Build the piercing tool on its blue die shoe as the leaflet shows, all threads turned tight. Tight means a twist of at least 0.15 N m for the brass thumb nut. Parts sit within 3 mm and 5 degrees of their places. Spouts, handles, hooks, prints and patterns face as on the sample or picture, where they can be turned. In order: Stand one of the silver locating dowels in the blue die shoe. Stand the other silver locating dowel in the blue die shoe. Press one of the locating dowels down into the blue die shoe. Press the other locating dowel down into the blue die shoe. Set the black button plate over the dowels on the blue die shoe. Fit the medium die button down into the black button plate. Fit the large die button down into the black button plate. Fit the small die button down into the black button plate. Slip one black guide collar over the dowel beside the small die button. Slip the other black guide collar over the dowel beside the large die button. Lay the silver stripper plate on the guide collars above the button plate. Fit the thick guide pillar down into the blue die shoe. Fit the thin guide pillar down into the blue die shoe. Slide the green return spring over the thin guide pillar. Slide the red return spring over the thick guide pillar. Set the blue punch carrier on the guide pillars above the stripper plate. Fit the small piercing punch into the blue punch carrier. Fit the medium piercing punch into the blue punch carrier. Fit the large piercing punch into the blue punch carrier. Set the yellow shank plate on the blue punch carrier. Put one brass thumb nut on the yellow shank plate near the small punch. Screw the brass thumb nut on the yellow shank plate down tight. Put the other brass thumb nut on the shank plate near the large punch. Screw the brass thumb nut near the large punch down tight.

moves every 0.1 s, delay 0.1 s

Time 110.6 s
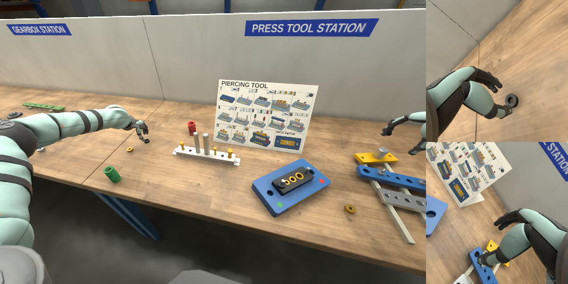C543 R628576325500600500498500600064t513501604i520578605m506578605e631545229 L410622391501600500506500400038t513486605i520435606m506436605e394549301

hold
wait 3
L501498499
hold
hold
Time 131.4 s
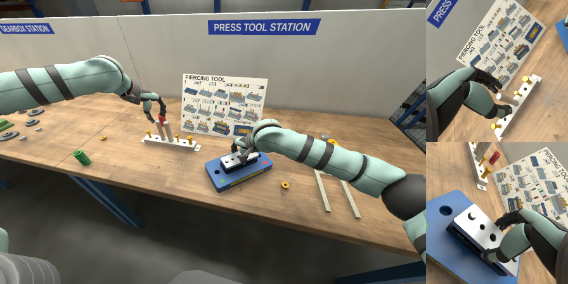C543 R522612345501600500458500591048t513509604i520570605m506570605e592570280 L447576364500600500452500412036t513485604i520436606m505437605e387530288

Rt500499500i500502500m500501500
R501498498t500499500i500502500m500502500
Rt500497500i500504500m500504500
Rt500491500i500509500m500510500
Rt500493500i500507500m500508500
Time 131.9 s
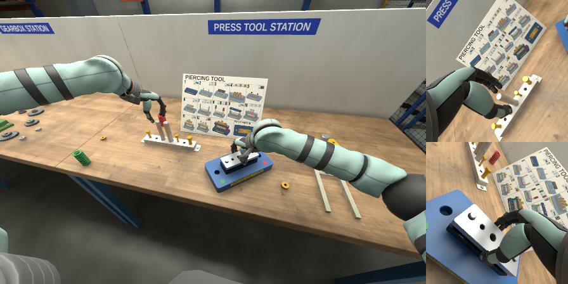C543 R522612345501600500458500591056t513505604i521574605m506574605e592570280 L447576364500600500452500412036t513485604i520436606m505437605e386530288

Rt500496500i499503500m499503500
Ri499498500m499498500
Rt500501500
R502498499
Rt500501500
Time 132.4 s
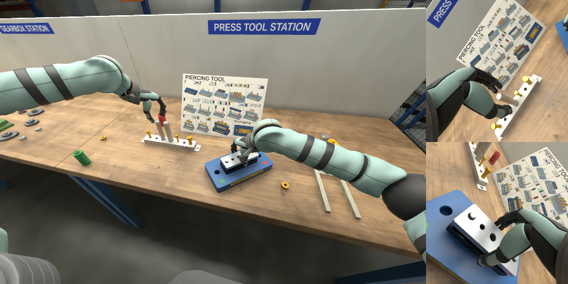C543 R522612345501600500458501591065t513500604i520578605m505578605e592570280 L447576364500600500452500412036t513485604i520436606m505437605e387530288

hold
hold
R500489498 L500492506t500499500
R502477498 L499489515
R510467497500502500500 L498499528500499500500
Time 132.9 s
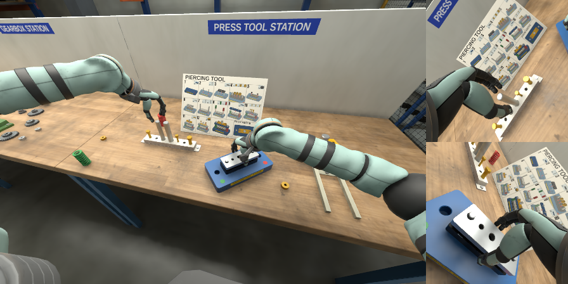C543 R523610345501600500458500591064t513501604i520577605m505578605e592569280 L447575365500600500452500412036t513485604i520436606m505437605e387530289

R518462495500503500500 L497513537500498500500
R528464494500503500500 L498524535501498500500
R537468492500504500500 L498529528
R543473489500505500500 L499526516501499500500
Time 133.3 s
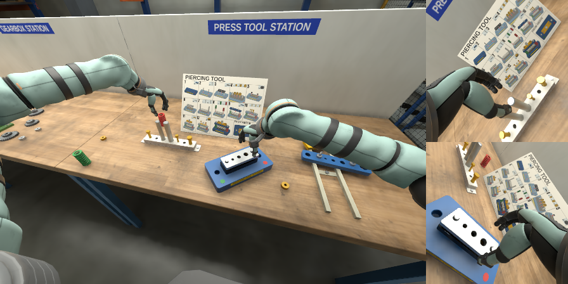C543 R530596343501600500461500592064t513501604i520577605m505578605e599560278 L445580380500600499454500411035t513484604i520436606m505437605e394534297

R546477488500505500500 L500519505
R547481488500505500500 L500509499
R548483489500505500500 L500502498
R549486489499506500500
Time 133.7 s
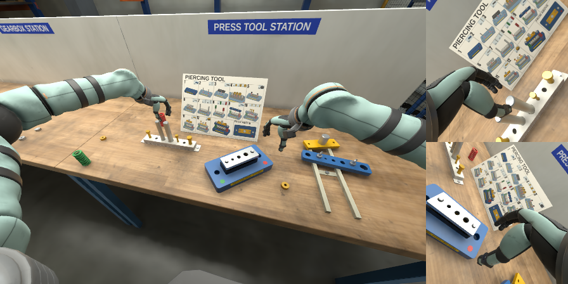C543 R550586339501600501469499595064t513501604i520577605m505578605e612554267 L444589384501600500455500411035t513484604i520436606m505437605e396538300

R549489489499506500500
R549489490500506500500
R549491489500506500500 L501498499
R549491489500506500500
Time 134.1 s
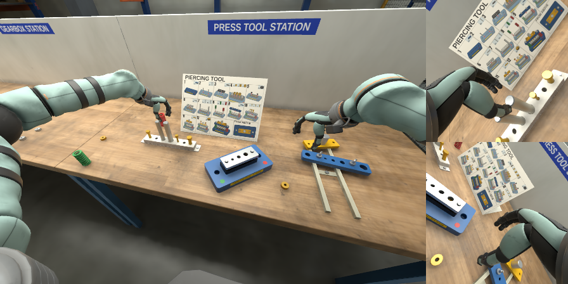C543 R572581335500600500477500597064t513501604i520577605m505578605e622550254 L444590384500600500455500411035t513484604i520436606m505437605e396538301

R549492489500506499500
R550493489500506500500
R549494489500505500500
R549495489500506500500
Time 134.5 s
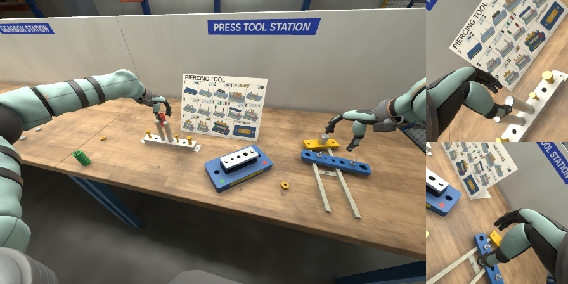C543 R594578330500600501486499599064t513501604i520577605m505578605e628547241 L445590385500600500455500411035t513484604i520436606m505437605e396538301

R549495489500506500500
R545496490500505499500
R539497491500505499500
R529498493500504500500
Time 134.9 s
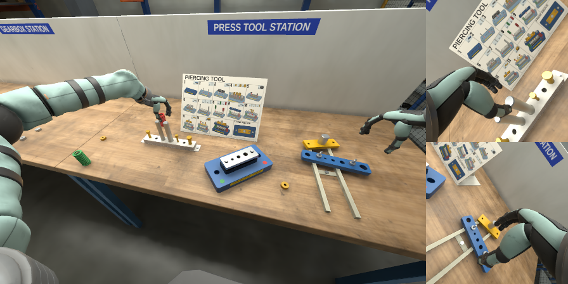C543 R617576326500600501495499600064t513501604i520577605m505578605e631545230 L445590385500600500455500411035t513484604i520436606m505437605e396538301

R519498495
R509498497500501499500
hold
hold
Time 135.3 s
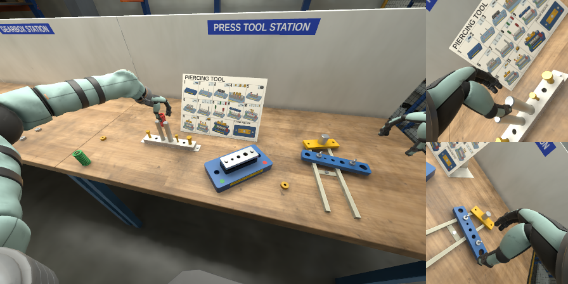C543 R625576324500600501498499600064t513501604i520577605m505578605e631545228 L444590385500600500455500411035t513484604i520436606m505437605e396538301

hold
hold
hold
R498499499
hold
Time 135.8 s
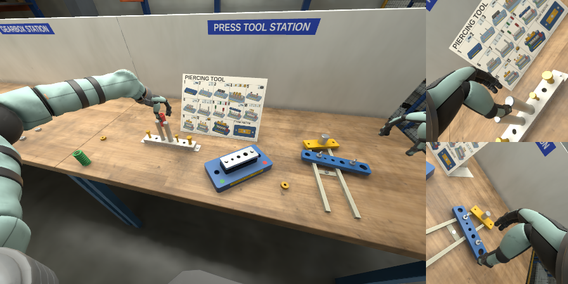C543 R625576324501600501499499600064t513501604i520577605m505578605e631545228 L445590385500600500455500411035t513484604i520436606m505437605e396538301

hold
hold
L499506499
L499514499
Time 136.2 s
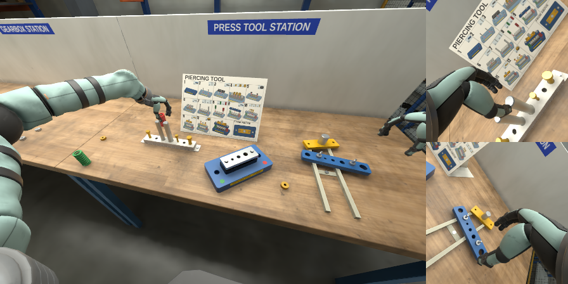C543 R624576324501600501499499600064t513501604i520577605m505578605e631545228 L444590385500600500455500411035t513484604i520436606m505437605e396538301

L499517499500499500500
L499517499
L499515499
L500512499t500498500i500504500m500503500
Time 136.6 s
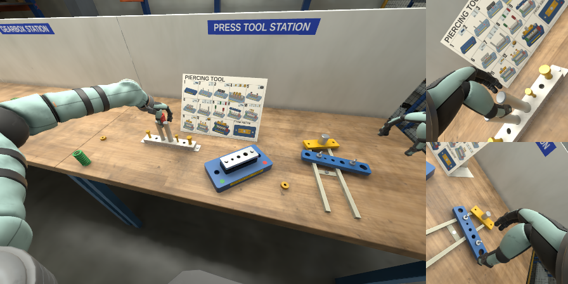C543 R624576324501600501499499600064t513501604i520577605m505578605e631545228 L444599385500600500455500411035t513484604i520436606m505437605e396542302

L500507498t500495500i500506500m500505500
L500502498i500506500m500505500
Lt500496500i500507500m500505500
L500499499t500496500i500506500m500505500
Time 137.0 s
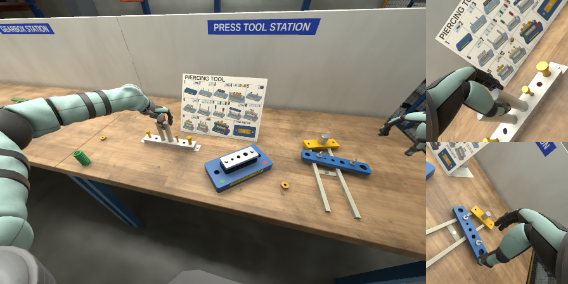C543 R624576324501600501499499600064t513501604i520577605m505578605e631545228 L444601385500600500455500411026t513480604i520442606m505441605e396543302

Lt500496500i500507500m500505500
Lt500496500i500507500m500505500
Lt500501500i500502499m500505500
Lm500503500
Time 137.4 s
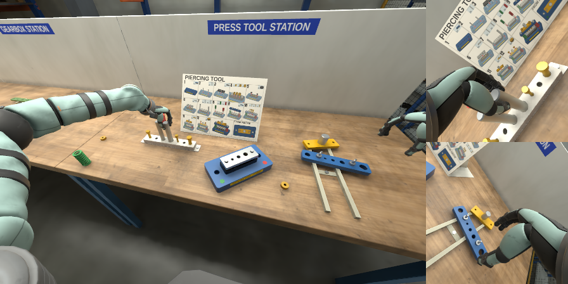C543 R624576324501600501499499600064t513501604i520577605m505578605e631545228 L444601385500600500455500411019t513479605i520448606m505446606e396543302

Lt501490498i499506498m500503499
Lt501481495i499510497m500505497
L499497499
L499487499i498510497m500506497
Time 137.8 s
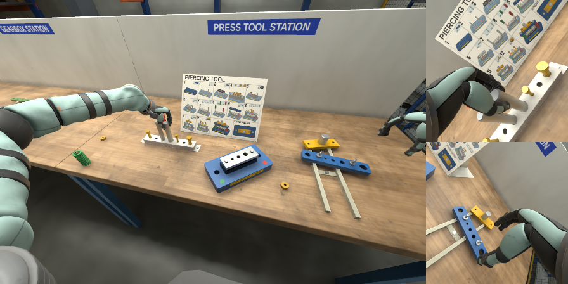C543 R624576324501600501499499600064t513501604i520577605m505578605e631545228 L444601385500600500455500411017t513478605i520449606m505448605e396543302

L500476498i498510497m500507497e502488500
L503466497t503482494i498511496m500508496
L506459496t503479493i498512496m499509496
L516456494500498501500t503477492i497513495m499510495
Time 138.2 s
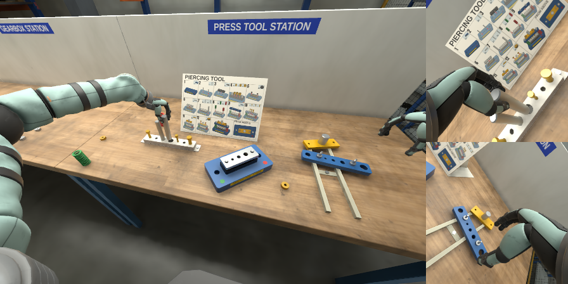C543 R624576324501600501499499600064t513501604i520577605m505578605e631545228 L445591384500600500455500410017t512477604i521449606m506448605e396539301

L527456491500495500500m499510496
L537461489500494500500
L543467487500494500500
L547473486500493500500
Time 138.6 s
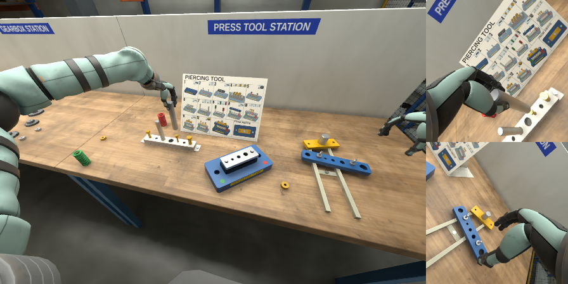C543 R624576324501600501499499600064t513501604i520577605m505578605e631545228 L458574381500600500462500408016t512477604i520449606m505448605e400531302

L548478485500493500500
L549483484500493500500e533483512
L550487483500493500500e536483511
L551490484500492500500e539486510
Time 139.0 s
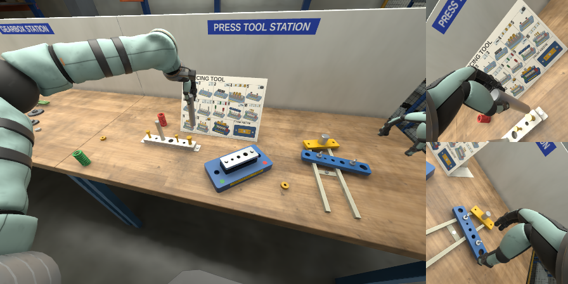C543 R624576324501600501499499600064t513501604i520577605m505578605e631545228 L480566374499600500472500404016t512477604i520449606m505448605e411524306

L552493484500492499500
L551496484500492499500
L550499484500492500500
L550503484500493500500
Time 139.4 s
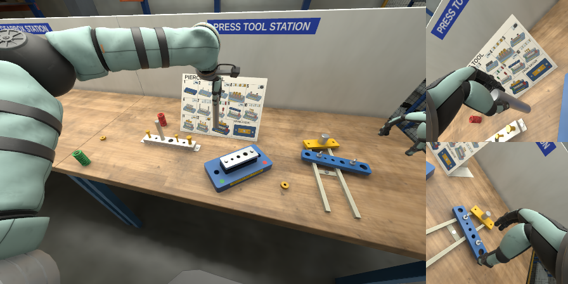C543 R624576324501600501499499600064t513501604i520577605m505578605e631544228 L506564367500600500486499401016t512477604i520449606m505448605e435517311

L550507484500493499500
L549512484500493499500
L547517485500493500500t504478492
L543523486500493500500
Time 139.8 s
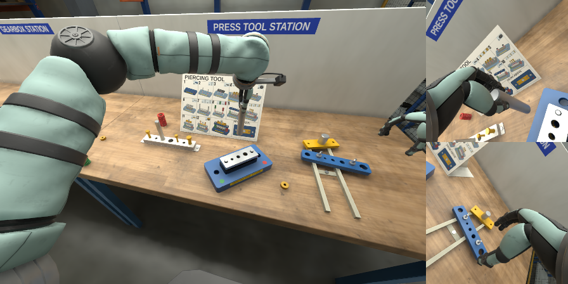C543 R624576324501600501499499600064t513501604i520577605m505578605e631544228 L526569361500600499496499400016t512477604i520449606m505448605e452517311

L538529487500494499500
L529534490501496499500
L518536494501497499500e527521497
L508529496
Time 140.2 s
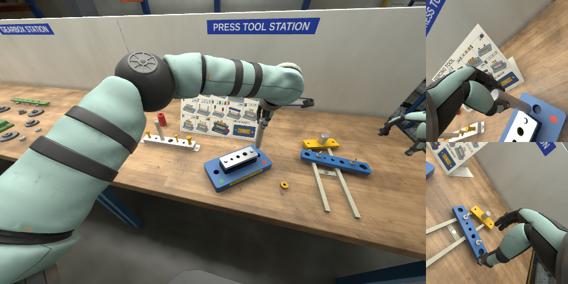C543 R624576324501600501499499600064t513501604i520577605m505578605e630544228 L542584357500600499504499400016t513477604i520449606m505448605e471525309

L501520498
L499509498500500500500
L498501499
hold
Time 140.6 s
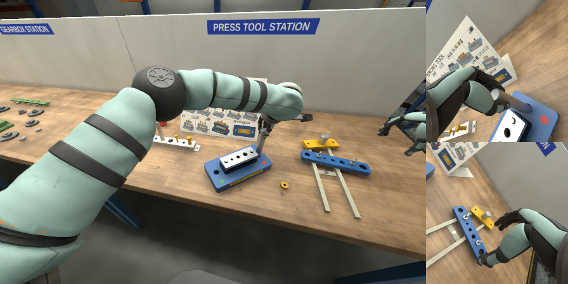C543 R624576324501600501499499600064t513501604i520577605m505578605e631545228 L544592356500600499505499400016t514477604i520449606m505448605e475530309

hold
hold
hold
L497497499
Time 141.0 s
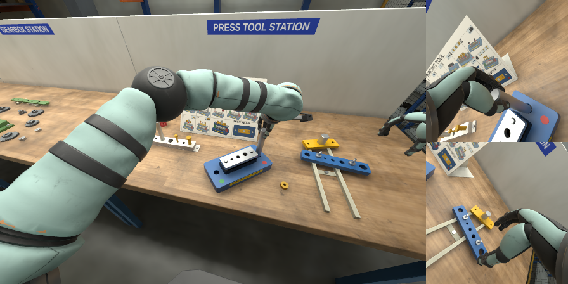C543 R624576324501600501499499600064t513501604i520577605m505578605e631545228 L544592356500600499505499400016t514477604i520449606m505448605e475530309

hold
L497497499
hold
hold
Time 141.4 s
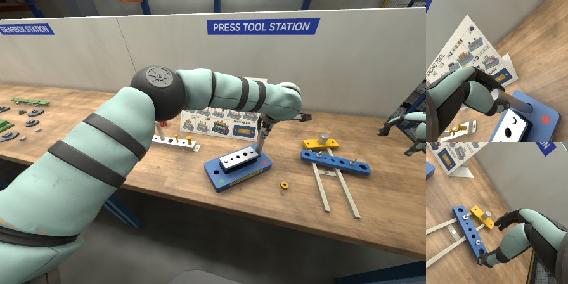C543 R624576324501600501499499600064t513501604i520577605m505578605e631545228 L543592356500600499505499400016t514477604i520449606m505448605e474530309

L499500497501500499500
L499504496503500499500
L499506497
L499505498
